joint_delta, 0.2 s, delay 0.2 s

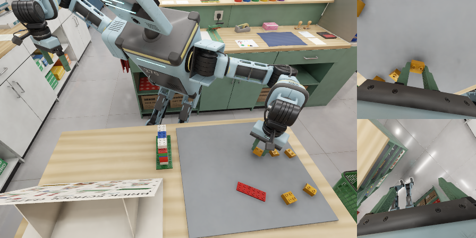R joints 12 132 38 108 131 -88 38, 434 -313 220, 0 0 -100, 0 -100 0, 110. L joints 133 109 -91 111 -90 100 -9, 303 594 39, 1 0 -100, -19 -98 0, 31. Torso joints 334. Base. Camera 789 495 625, -60 -33 -73, -49 87 0

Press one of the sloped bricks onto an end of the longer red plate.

R499500499500499501500500 L505443593545562590681470 B500500500
